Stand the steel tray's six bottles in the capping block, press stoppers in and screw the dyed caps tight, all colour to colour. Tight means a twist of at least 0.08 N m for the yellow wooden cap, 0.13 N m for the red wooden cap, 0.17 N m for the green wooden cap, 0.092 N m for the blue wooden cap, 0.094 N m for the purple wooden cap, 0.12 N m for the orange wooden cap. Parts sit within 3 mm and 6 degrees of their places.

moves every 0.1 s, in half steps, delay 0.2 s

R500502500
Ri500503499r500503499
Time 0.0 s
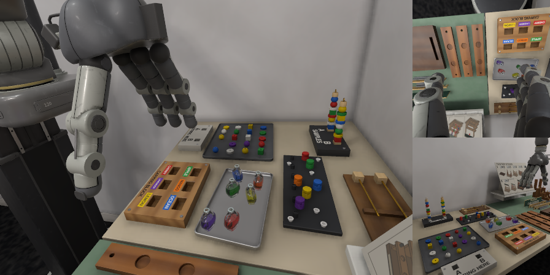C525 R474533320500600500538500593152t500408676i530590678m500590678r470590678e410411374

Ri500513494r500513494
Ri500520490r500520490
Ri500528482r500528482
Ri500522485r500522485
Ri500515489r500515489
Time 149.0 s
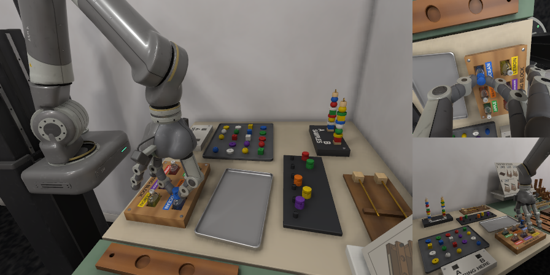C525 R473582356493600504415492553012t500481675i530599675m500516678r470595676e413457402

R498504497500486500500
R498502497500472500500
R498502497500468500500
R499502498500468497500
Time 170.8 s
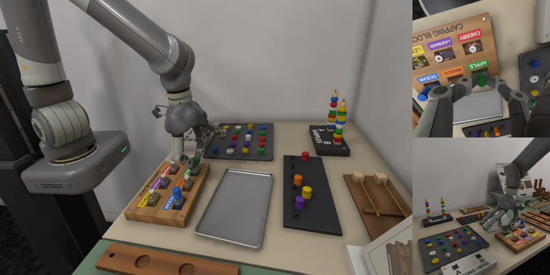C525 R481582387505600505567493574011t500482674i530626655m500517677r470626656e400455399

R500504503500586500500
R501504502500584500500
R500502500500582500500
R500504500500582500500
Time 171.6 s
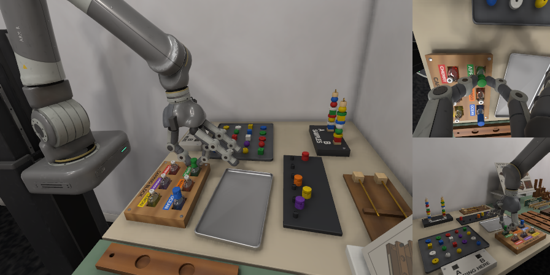C525 R481583388506600497589493455011t500482674i530626655m500517677r470626656e400455401

R502506499500586500500
R502506499500586500500
R502506499500586500500
R502506499500584500500
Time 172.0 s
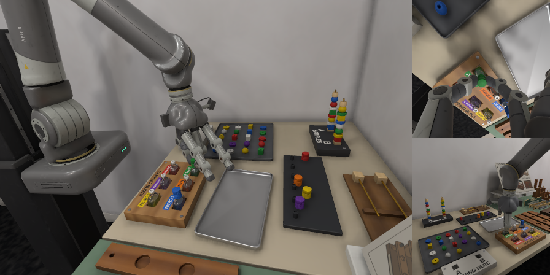C525 R482583388503600494543493410012t500482674i530626655m500517677r470626656e402455400

R502506499500576500500
R502506499500568500500
R502506499500562500500
R500506497501556502500
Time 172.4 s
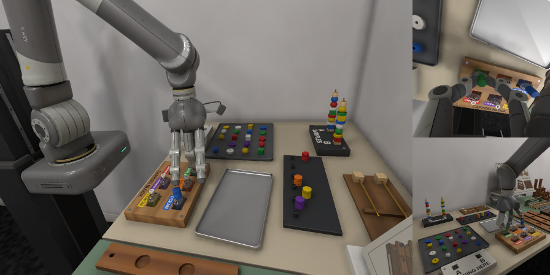C525 R482583388499600493484493402011t500482674i530626655m500517677r470626656e404456399

R500506497501552502500
R499506498500552500500
R499506498500550500500
R499506498500544500500
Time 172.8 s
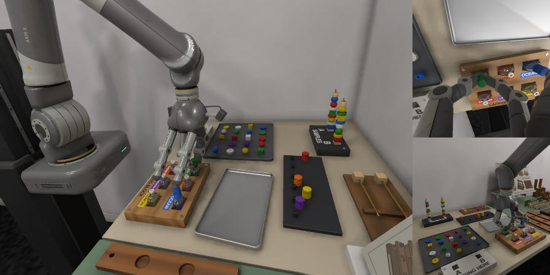C525 R482583387496600494445493417011t500482674i530626655m500517677r470626656e406456399

R499506498500538500500
R497506500501530502500
R498506501501516502500
R500506500500500500500
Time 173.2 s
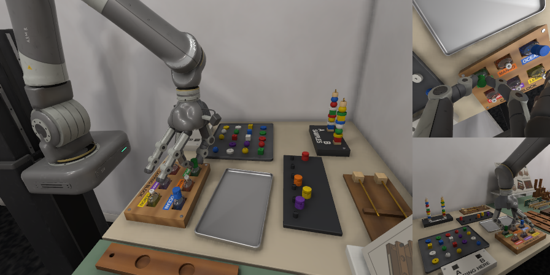C525 R482583387495600495422493437011t500482674i530626655m500517677r470626656e407456398

R499504498500484500500
R498502501500470500500
R498502501500464500500
R498502501500468500500
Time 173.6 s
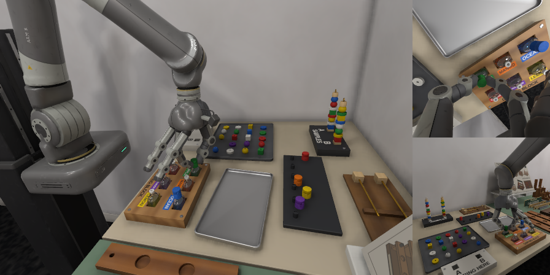C525 R482583387495600495426493433011t500482674i530626655m500517677r470626656e407456399

hold
R499502498500496500500
hold
hold
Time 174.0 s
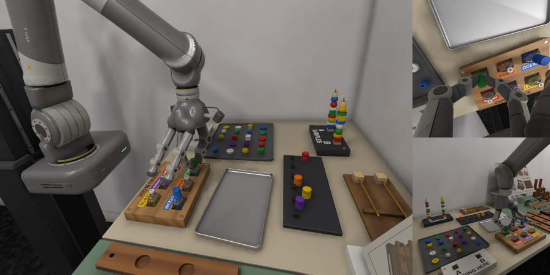C525 R482583388496600494439493421011t500483674i530626655m500517677r470626656e406456399

R500500500t500524488m500461478
Rt500506498m500490497
R500500500t500499500m500501500
R502500499t500498500m500502500
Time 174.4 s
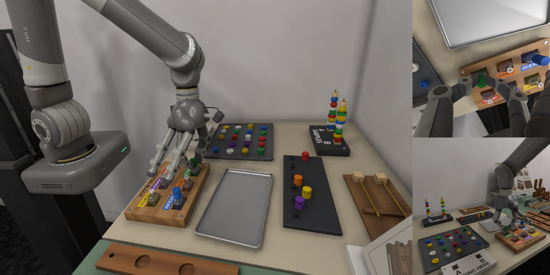C525 R482583387496600494439493421011t500482674i530626655m500517677r470626656e406456399

R502498499t500497500m500502499
R500498500t500497500m500501499
R500490500m500501499
R506480501500498500500m500502500
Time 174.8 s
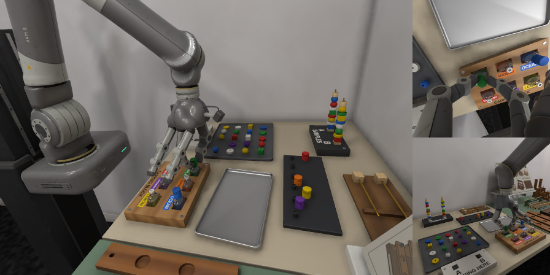C525 R482582387496600494439493421018t500479674i530626655m500521678r470626656e405456399

R524468502500492500500t500498500i500500501
R548462506501484502500t500497501i500499501m500502501r500499501
R579474510501476502500e547510476
R601494511500470500500t500497501m500502501
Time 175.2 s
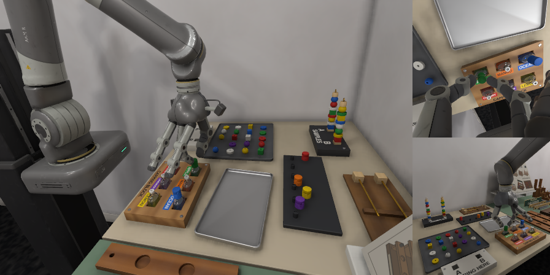C525 R486576388496600494443493418021t500477675i530627655m500522677r470626656e406456399

R614510511500466500500i500502498m500501500
R617514514502464499500i500504496
R614514514500464497500
R615514512500464497500
